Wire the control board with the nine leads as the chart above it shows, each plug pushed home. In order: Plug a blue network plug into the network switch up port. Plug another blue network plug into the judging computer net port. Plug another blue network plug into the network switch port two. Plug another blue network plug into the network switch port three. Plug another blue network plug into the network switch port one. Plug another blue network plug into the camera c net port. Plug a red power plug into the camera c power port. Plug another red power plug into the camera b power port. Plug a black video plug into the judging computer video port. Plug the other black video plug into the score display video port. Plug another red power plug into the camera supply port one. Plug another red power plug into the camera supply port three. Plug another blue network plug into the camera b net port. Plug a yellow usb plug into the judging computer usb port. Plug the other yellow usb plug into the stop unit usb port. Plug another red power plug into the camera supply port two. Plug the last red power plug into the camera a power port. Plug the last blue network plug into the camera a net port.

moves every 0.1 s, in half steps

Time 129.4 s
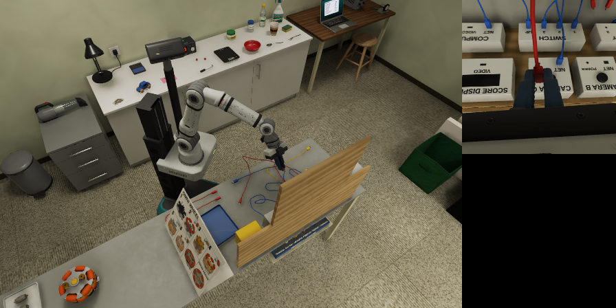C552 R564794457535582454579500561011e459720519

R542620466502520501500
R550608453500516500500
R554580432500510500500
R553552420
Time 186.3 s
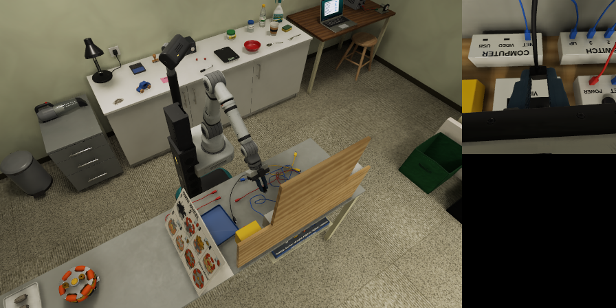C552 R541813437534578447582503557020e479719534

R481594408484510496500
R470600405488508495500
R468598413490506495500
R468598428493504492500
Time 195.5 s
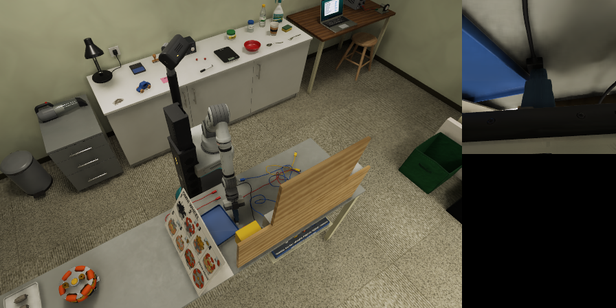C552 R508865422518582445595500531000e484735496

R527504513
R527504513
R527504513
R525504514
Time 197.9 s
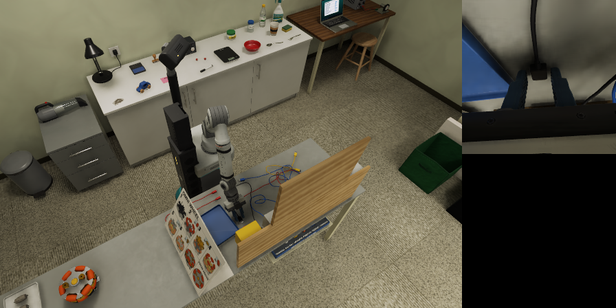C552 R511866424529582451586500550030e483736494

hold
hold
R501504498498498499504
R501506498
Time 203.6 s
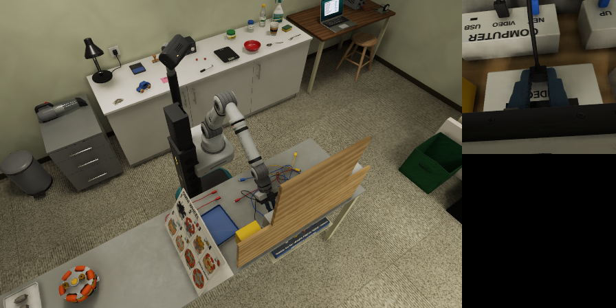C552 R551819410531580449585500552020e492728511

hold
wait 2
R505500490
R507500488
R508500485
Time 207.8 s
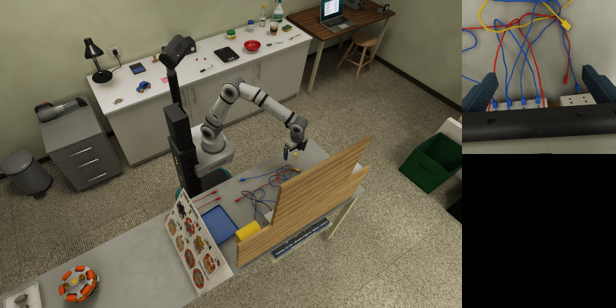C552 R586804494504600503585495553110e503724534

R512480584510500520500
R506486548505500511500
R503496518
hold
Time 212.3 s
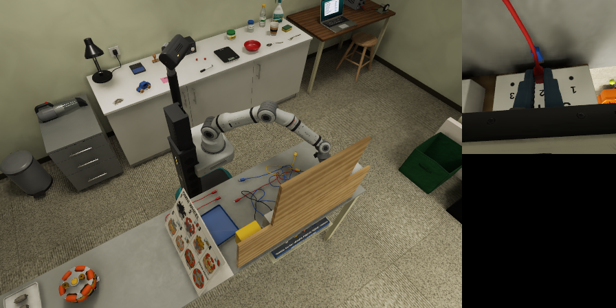C552 R642851474526582449589500546011e548760528

R560466541500486500500
R543478531499490498500
R522488519499494498500
hold
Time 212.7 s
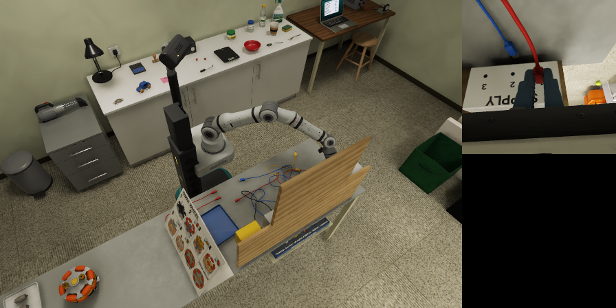C552 R652846481530582451585500553011e550763531

hold
hold
R505520490
R509540483
R511546480
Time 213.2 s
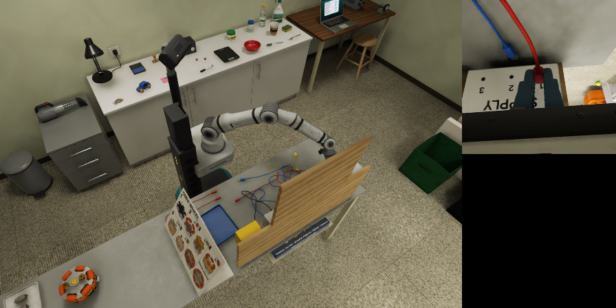C552 R653850480530582451585500553011e552766530

R509532483
R509516487
R507506488
R505500490
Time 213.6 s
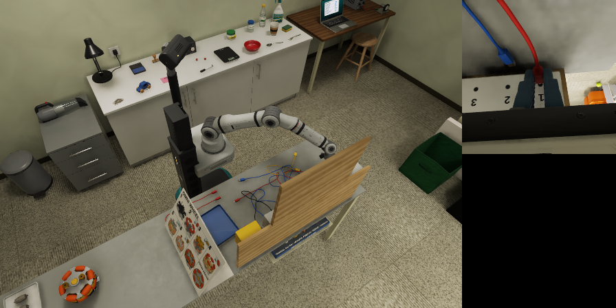C552 R654854477530582451585500553011e554770528

R505498490
R506500492
R506500492
R505500490
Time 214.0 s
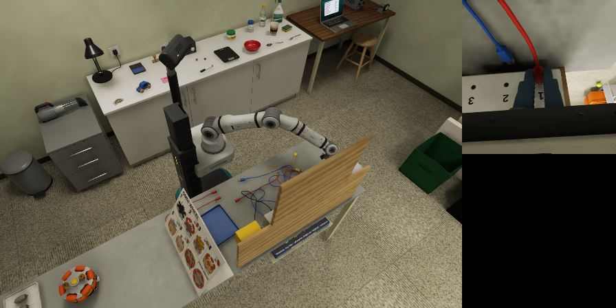C552 R655854475530582451585500553011e555772527

R505500490
R505500490
hold
hold
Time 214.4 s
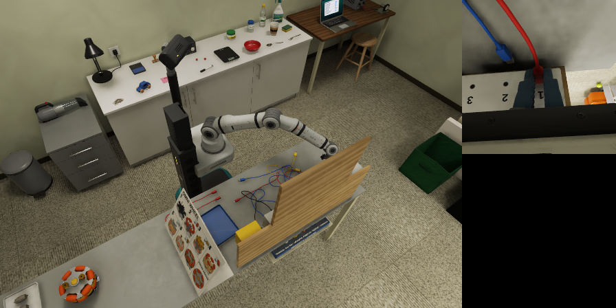C552 R656854475530582452585500552011e555773527

R505500490
R507500488
R508500485
R508500485
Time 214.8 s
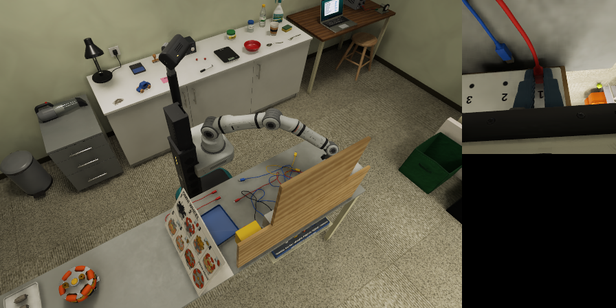C552 R656854474530582452585500552011e555773527

R508500485
R507500488
hold
hold
R504500493
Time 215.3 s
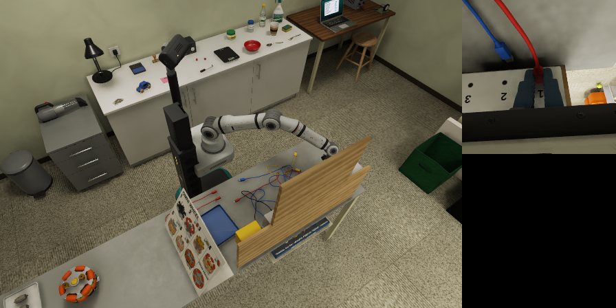C552 R656854474529582452585500553011e555774526

R501500498
R500500500
R498500501
hold
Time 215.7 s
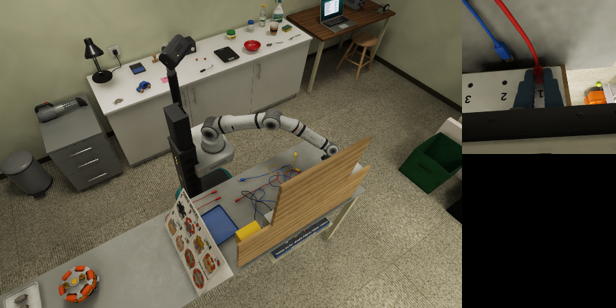C552 R656854474530582451585500553011e555773526

R499500502500502500500
hold
hold
R498500501
R500500500500500500514
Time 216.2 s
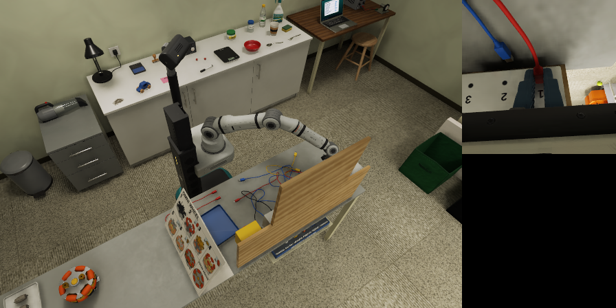C552 R656854474530582451585500552011e555773527

hold
hold
hold
R499496502
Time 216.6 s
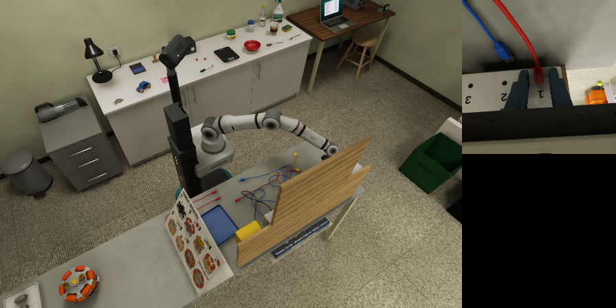C552 R656854474530582451585500552025e555773527

R489484520
R474470541501500502503
R451460569501498504500
R431462583500496508500
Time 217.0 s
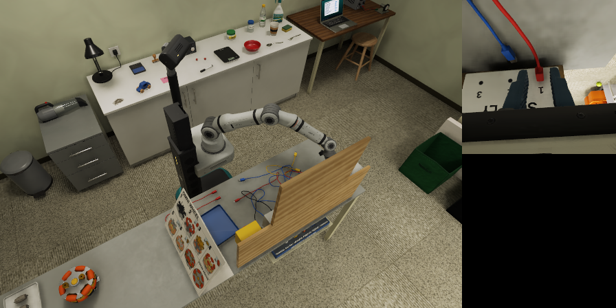C552 R651850481529582451585501552028e551765531

R405476580501492516500
R386492565504488526500
R372504552505484532500
R367506543506482534500
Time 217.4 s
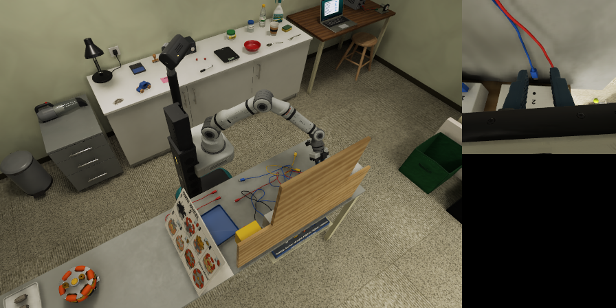C552 R630847495521586454580512559028e540748538

R363506532506482536500
R361506518510480535500
R360506506513476536500
R360506498516474535500
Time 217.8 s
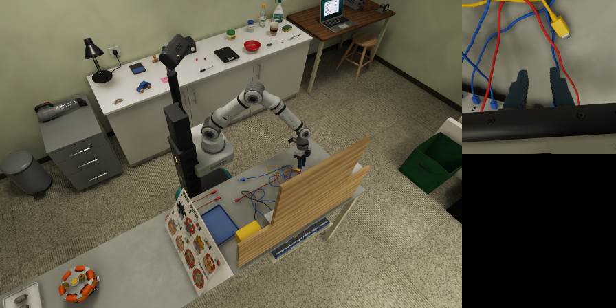C552 R602848500506592461565526571028e527737539

R362506491520472534500
R363506486526472530500
R363504482529470527500
R363504482530468523500
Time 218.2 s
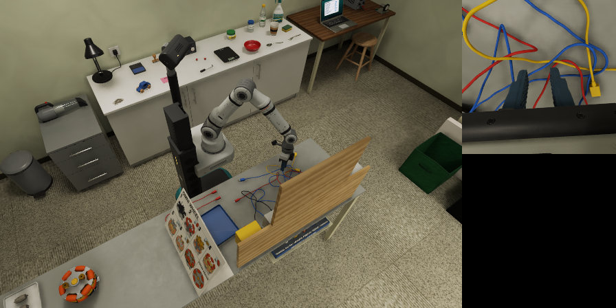C552 R574849498493597476544524587028e514729535

R365502481532468518500
R366500483533468513500
R368500483533466507500
R369500486534466501500
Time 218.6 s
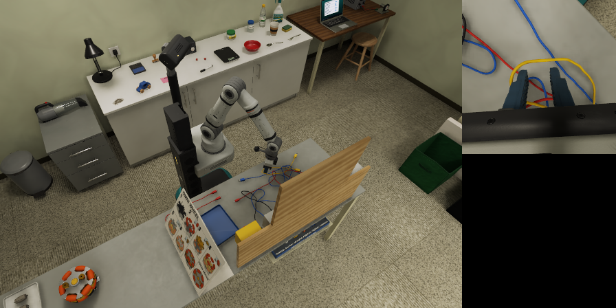C552 R547850494487599496520506598028e501724531

R369500486532466495500
R371500486530466489500
R373500485527466486500
R375500485526468482500
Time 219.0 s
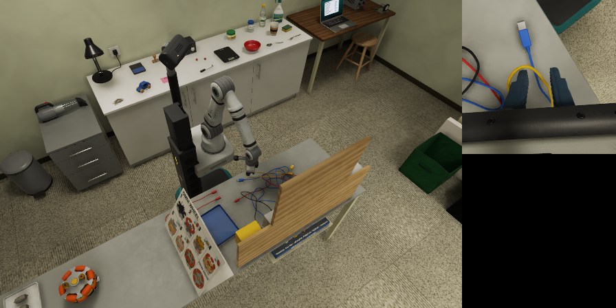C552 R520850491493599515496485599028e487721529

R379498486522470477500
R383498486517470474500
R392498482512470469500
R400502473508470464500
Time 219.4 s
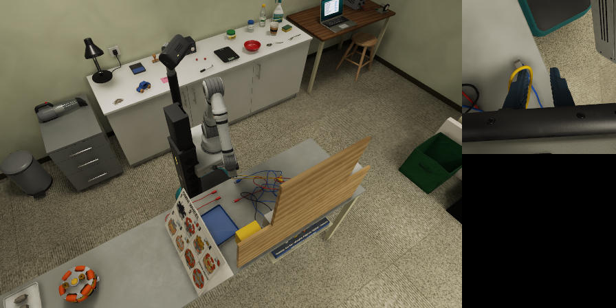C552 R499850489505596527475475593028e476720526

R407506452505470459500
R410508435498470457500
R419514424493472460500
R433516422490478465500
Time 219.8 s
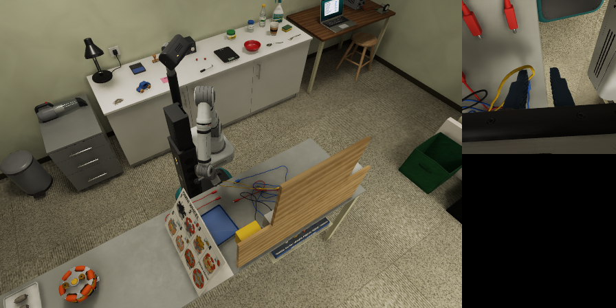C552 R479851477530590532447487584028e465724513

R452516435490484474500
R466512454491490482500
R483506476493494492500
hold
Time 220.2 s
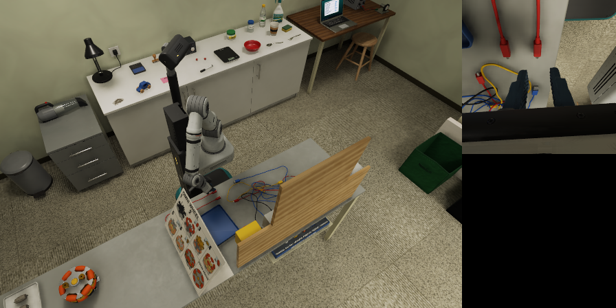C552 R471854467540586530440500580028e458729504

hold
hold
R500500500
hold
R502512499500504500500
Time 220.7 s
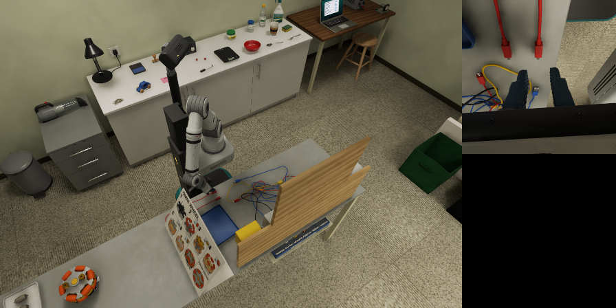C552 R471854466540587530439500580028e458729504

R508530500500512500500
R511546501500516500500
R509552503501516502500
R507548504501510502500
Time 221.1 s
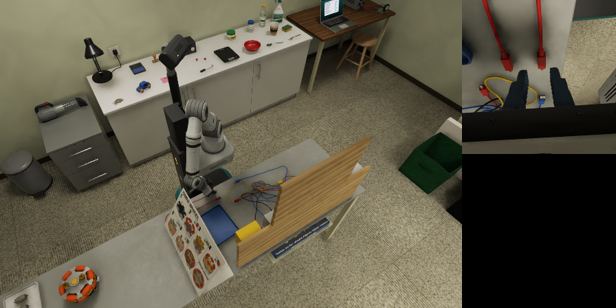C552 R473862467542587526447500585028e457732499

R505536503
R502524501500502500500
R502514501
hold
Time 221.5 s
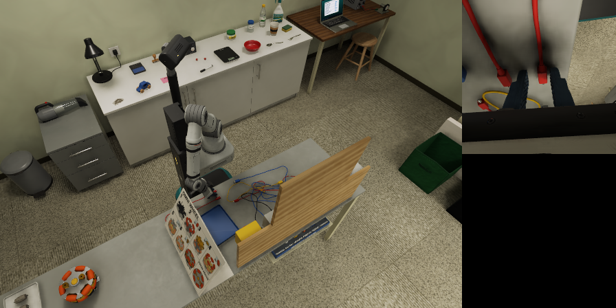C552 R473868467543587526449500586028e457735495

hold
R500502500500500500472
hold
hold
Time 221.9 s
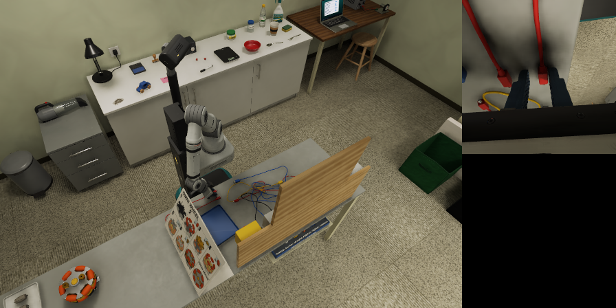C552 R473868467543587525449500586025e457735495

hold
hold
hold
hold
hold
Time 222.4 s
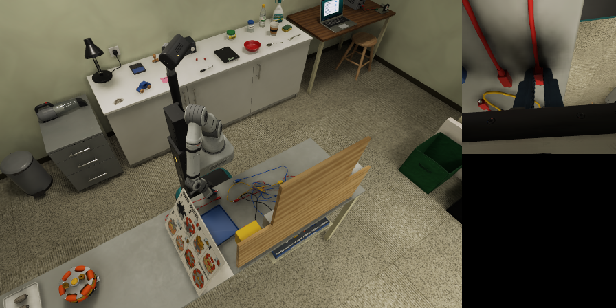C552 R473868467543587525449500586011e457735495

R501468498500500500500
R502432493
R504390484499504502500
R505366476501510504500
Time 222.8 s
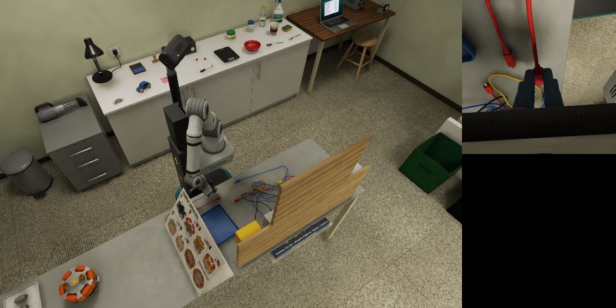C552 R474856465543587525450500587011e459729504

R506350465503518510500
R509348460505526515500
R516348456504536522500
R520350455502544522500
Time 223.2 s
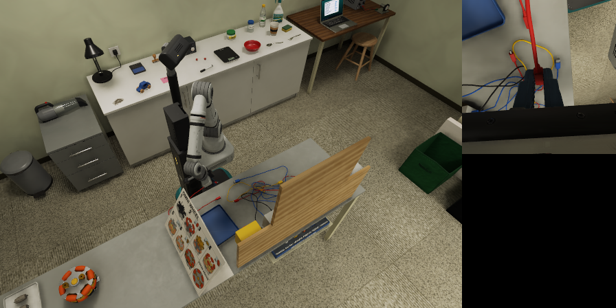C552 R476825458537591519466494594011e464721523

R524348460500548521500
R525348464497552520500
R526344469495558518500
R525344472488562516500
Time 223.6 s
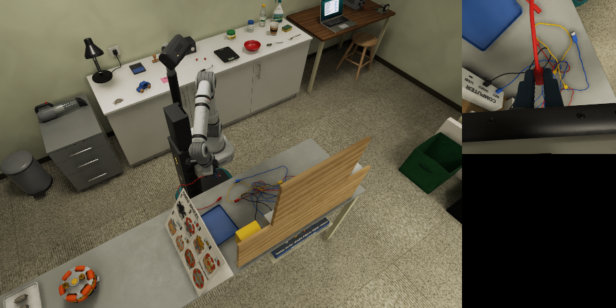C552 R480794450527596505503493600011e468717538

R521342473480566510500
R517340474472568504500
R513338473463570496500
R508338471457568488500
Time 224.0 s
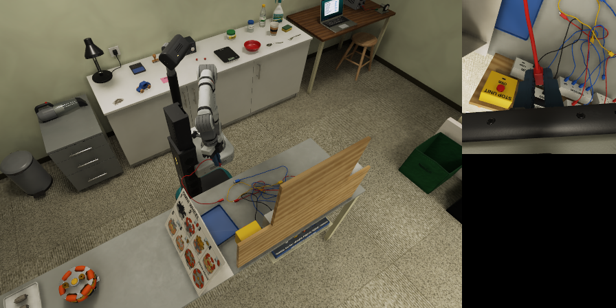C552 R484762445519595476549512586011e468716551

R502336470448564480500
R496334472445560475500
R494330479442554467500
R494328487441546463500
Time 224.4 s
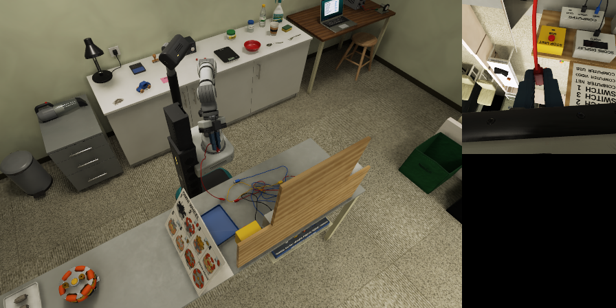C552 R484728440516575436583525550011e467717564

R514326504444534460500
R537326527451522460500
R559340545462508461500
R569362559471498465500
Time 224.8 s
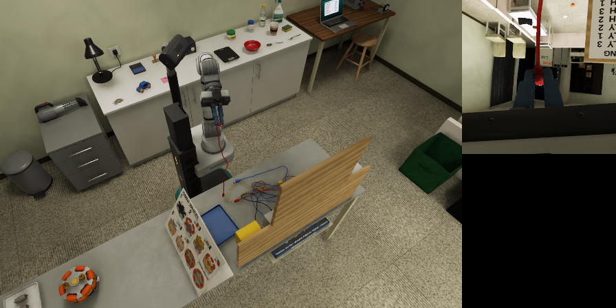C552 R490693445519545413595513527011e465718572

R573392564483488470500
R573422564491482478500
R573456558499478490500
R577484550504476499500
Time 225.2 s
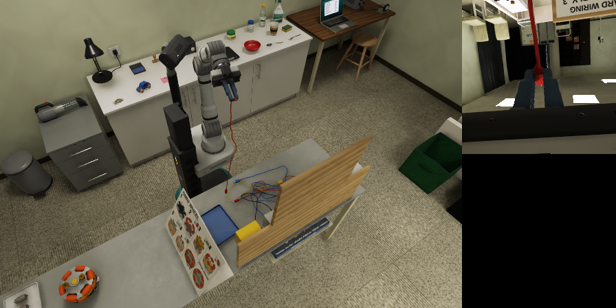C552 R504676458534533412593500536011e460719573

R591498548507472502500
R607502552509466503500
R633502561510460507500
R652502572511454509500
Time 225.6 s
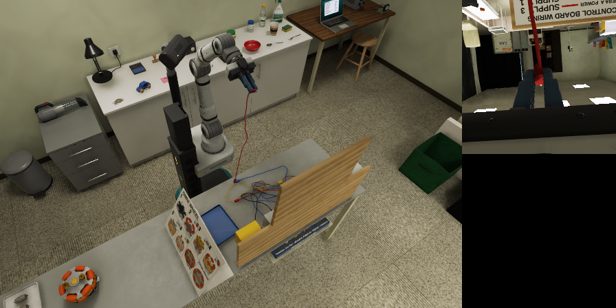C552 R524675469551539423583500555011e458718567

R662504584509448510500
R663504594509446508500
R659504601504444505500
R659506601501442502500
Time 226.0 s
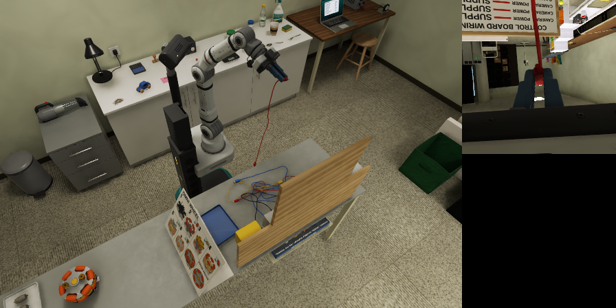C552 R556675487571545447560501580011e464717555

R658506599499440496500
R660502597497438490500
R664502589495438483500
R659504580493440477500
